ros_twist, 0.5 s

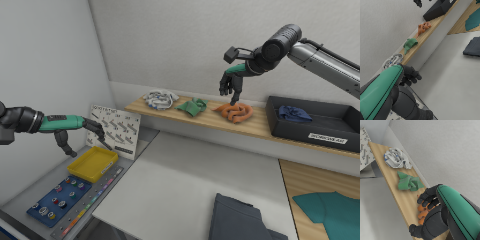R 566 -170 1326, 15 4 -99, 96 23 16, 49, tips 15 14 124, 21 79 125, 4 79 126, -13 80 122, -28 82 110. L 446 298 1209, 13 -16 -98, -65 73 -21, 73, tips 15 -3 124, 21 -91 125, 4 -91 125, -13 -92 122, -27 -93 108. Base. Head 0 32. Camera 91 0 1528, 85 0 -53, 0 -100 0

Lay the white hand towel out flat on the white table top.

right_twist: {linear: {x: 0.005, y: 0.058, z: 0.001}, angular: {x: 0.01, y: -0.01, z: 0.12}}
right_gripper: {position: 0.049}
right_thumb: {thumb_x: 0.000, thumb_y: 0.000, thumb_z: 0.000}
right_index: {index_x: 0.000, index_y: 0.000, index_z: 0.000}
right_middle: {middle_x: 0.000, middle_y: 0.000, middle_z: 0.000}
right_ring: {ring_x: 0.000, ring_y: 0.000, ring_z: 0.000}
right_little: {little_x: 0.000, little_y: 0.000, little_z: 0.000}
left_twist: {linear: {x: 0.000, y: 0.000, z: 0.000}, angular: {x: 0.00, y: 0.00, z: 0.00}}
left_gripper: {position: 0.074}
left_thumb: {thumb_x: 0.000, thumb_y: 0.000, thumb_z: 0.000}
left_index: {index_x: 0.000, index_y: 0.000, index_z: 0.000}
left_middle: {middle_x: 0.000, middle_y: 0.000, middle_z: 0.000}
left_ring: {ring_x: 0.000, ring_y: 0.000, ring_z: 0.000}
left_little: {little_x: 0.000, little_y: 0.000, little_z: 0.000}
cmd_vel: {linear: {x: 0.018, y: 0.020}, angular: {z: -0.139}}
head: {pan: 0.00, tilt: 0.00}
